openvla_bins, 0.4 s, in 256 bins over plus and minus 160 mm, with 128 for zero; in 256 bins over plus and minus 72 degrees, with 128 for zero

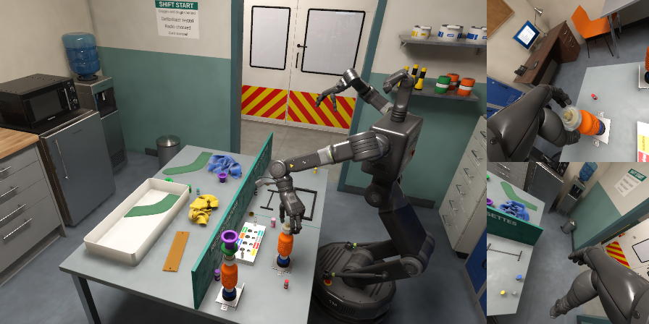R 482 -318 1801, -3 86 50, -77 -34 54, 96, tips 15 -12 123, 21 106 124, 4 106 125, -13 107 122, -28 104 102. L 170 245 1183, -2 87 50, -45 -46 77, 55, tips 15 -12 124, 24 -81 125, 6 -81 125, -10 -41 65, -21 -39 59. Base. Camera 1009, 3 -86 -50

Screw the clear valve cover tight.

128 128 128 128 128 128 255 128 128 128 128 128 128 128 128 128 128 128 128 128 128 128 130 127 127 128 128 128 108 128 123 128 128 133 128 128 133 128 128 128 128 128 128 128 128 128 128
